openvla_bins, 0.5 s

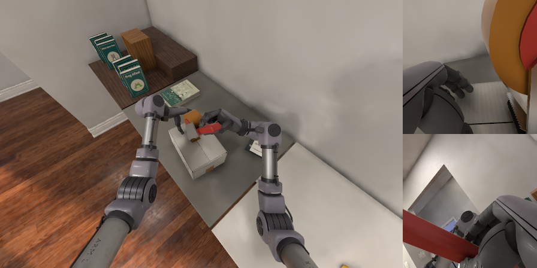R 11 -25 536, -89 41 -20, -44 -89 9, 15, tips 9 26 124, 21 54 125, 5 58 126, -12 43 55, -28 40 51. L -64 -43 746, 40 67 63, -66 69 -31, 81, tips 16 1 125, 25 -95 126, 5 -96 126, -15 -95 122, -38 -94 107. Base. Head 0 58. Camera 747, 0 -53 -85

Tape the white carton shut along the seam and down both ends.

141 147 116 126 127 128 1 129 129 127 128 128 128 128 128 128 128 128 128 128 128 128 128 128 128 128 128 128 224 127 129 128 128 128 128 128 128 128 128 128 128 128 128 128 128 128 128 128 128
